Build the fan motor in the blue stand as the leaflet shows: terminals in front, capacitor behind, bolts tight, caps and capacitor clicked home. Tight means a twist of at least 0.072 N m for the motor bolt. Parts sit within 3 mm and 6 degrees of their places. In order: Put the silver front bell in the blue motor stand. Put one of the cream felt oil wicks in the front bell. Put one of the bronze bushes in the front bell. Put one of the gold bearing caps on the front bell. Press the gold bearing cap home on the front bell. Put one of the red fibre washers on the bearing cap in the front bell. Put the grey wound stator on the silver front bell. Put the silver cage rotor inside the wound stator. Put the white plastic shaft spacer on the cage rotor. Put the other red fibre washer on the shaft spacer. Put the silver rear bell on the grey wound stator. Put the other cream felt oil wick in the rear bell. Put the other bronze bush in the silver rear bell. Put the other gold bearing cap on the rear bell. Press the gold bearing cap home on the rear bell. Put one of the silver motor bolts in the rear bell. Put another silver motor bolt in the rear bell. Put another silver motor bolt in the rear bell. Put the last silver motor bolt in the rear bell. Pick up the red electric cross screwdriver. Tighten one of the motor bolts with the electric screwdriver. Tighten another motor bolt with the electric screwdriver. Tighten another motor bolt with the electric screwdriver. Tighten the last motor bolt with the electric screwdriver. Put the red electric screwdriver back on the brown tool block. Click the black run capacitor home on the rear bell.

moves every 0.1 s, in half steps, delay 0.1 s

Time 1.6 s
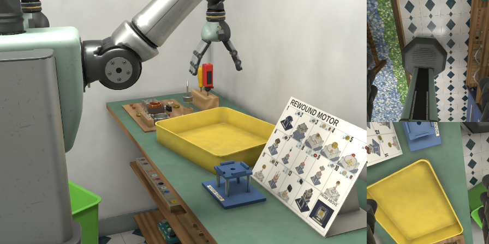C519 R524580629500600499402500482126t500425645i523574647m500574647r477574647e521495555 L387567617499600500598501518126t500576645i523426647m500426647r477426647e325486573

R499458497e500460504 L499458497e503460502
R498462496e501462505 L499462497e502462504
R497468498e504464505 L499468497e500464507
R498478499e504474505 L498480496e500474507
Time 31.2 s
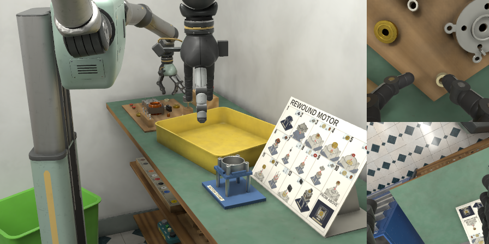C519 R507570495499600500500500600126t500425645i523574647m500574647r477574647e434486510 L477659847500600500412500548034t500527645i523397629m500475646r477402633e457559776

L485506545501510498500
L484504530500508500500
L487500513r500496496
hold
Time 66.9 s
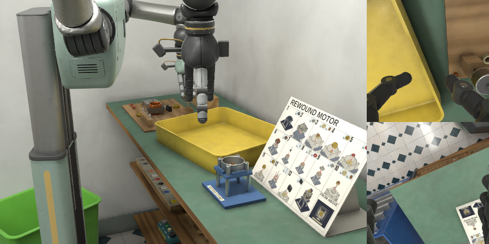C519 R507571495499600500500500600126t500425645i523574647m500574647r477574647e434485510 L497633752500600498486502599041t500531645i523397629m500472646r477398629e429548780

L450508621503496499500e431474494
Re503500499 L457512621501496498500e453464493
Re503504499 L463520622501496498500e475458495
L471528620503496499500e499470497
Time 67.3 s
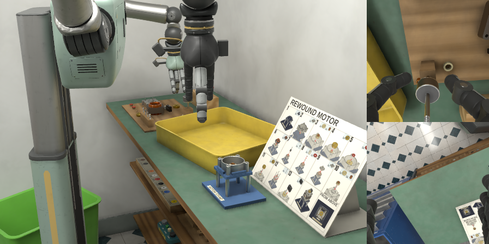C519 R506570495499600500500500600126t500425645i523574647m500574647r477574647e434486510 L486636778500600499483501598041t500531645i523397629m500472646r477398629e417541778

L478536620503496499500e518490501
L488544618503496499500e529506506
L497554612
L506562604500496500500
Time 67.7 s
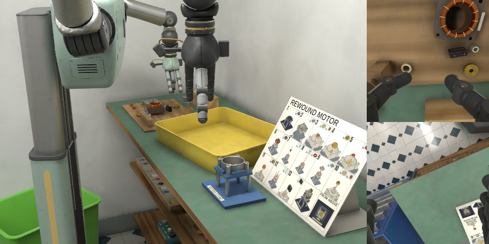C519 R507571495499600500500500600126t500425645i523574647m500574647r477574647e434486510 L483645804500600499480501598041t500531645i523397629m500472646r477398629e424541779

L517564589
L521560575503498499500
L517546554
L511530537
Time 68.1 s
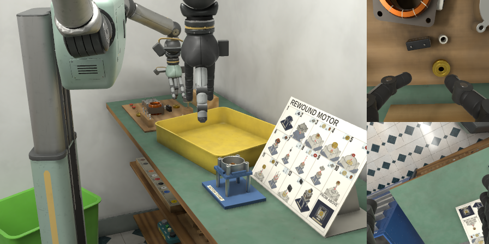C519 R507570495499600500500500600126t500425645i523574647m500574647r477574647e434486510 L486657821500600499478501598041t500531645i523397629m500472646r477398629e438547780

L504512514
L499500502
hold
hold
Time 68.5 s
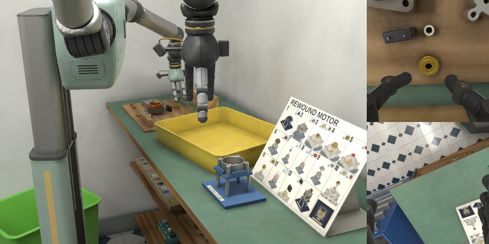C519 R507570495499600500500500600126t500425645i523574647m500574647r477574647e434486510 L488661826500600500478500598041t500531645i523397629m500472646r477398629e444550779

hold
hold
L500500496
hold
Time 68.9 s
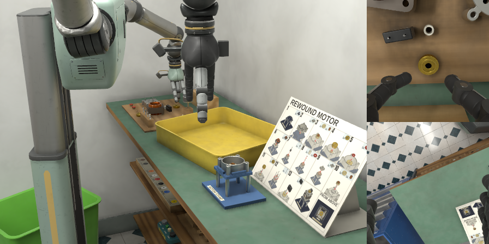C519 R507571495499600500500500600126t500425645i523574647m500574647r477574647e434486510 L488661826500600500478500598041t500531645i523397629m500472646r477398629e444550779

hold
L497512498500498500500
L496526500
L496532500
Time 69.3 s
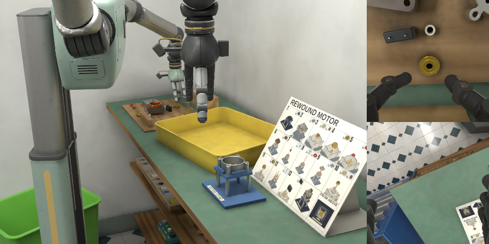C519 R507571495499600500500500600126t500425645i523574647m500574647r477574647e434486510 L488663826500600500477500597041t500531645i523397629m500472646r477398629e445551779

L496532500
L494526499
L494518499
hold
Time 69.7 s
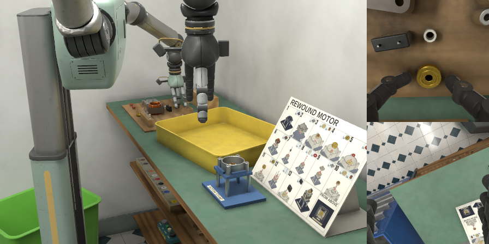C519 R507571495499600500500500600126t500425645i523574647m500574647r477574647e434486510 L487670826500600500477500597041t500531645i523397629m500472646r477398629e447554779

hold
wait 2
Lt500496500m500503500
Lt500494500m500505500
hold
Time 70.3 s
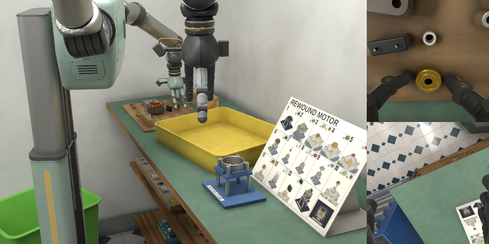C519 R507571495499600500500500600126t500425645i523574647m500574647r477574647e434486510 L487670826500600500477500597040t500530645i523397629m500472646r477398629e447554779

Lt500494500m500505500
Lt500494500m500505500
Lt500494500m500505500
Lt500497499m500503499
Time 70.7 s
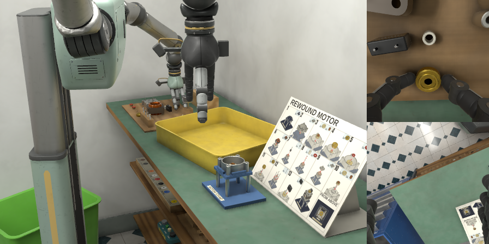C519 R507571495499600500500500600126t500425645i523574647m500574647r477574647e434486510 L487670826500600500477500597030t500525645i523397629m500477647r477398629e447554779

Lt500495498i500504503m500508497r500503503
Lt500492497i500506505m500512496r500506505
Li500506505
L498490499t500492498i500506505r500506505
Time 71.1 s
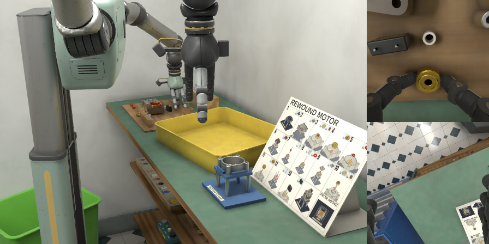C519 R507571495499600500500500600126t500425645i523574647m500574647r477574647e434486510 L487670826500600500477500597027t500524645i523401632m500479646r477401632e447554779

L498470499t500494498i500506505m500507498r500506505
L503444495t500496499i500507505m500504499r500507505
L510424487r500503502
L520418474i500502501m500505499r500499499
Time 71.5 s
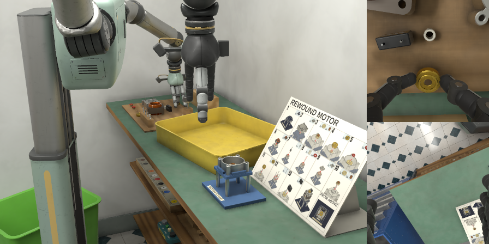C519 R507570495499600500500500600126t500425645i523574647m500574647r477574647e434486510 L488662825500600500477500597028t500524645i523408638m500478646r477409638e442549780

L534420458i500501501m500506498r500500499
L552432440i500502501m500508498r500502501
L568442424t500495499i500503502m500509498r500504503
L577456413t500494498m500510497r500507504
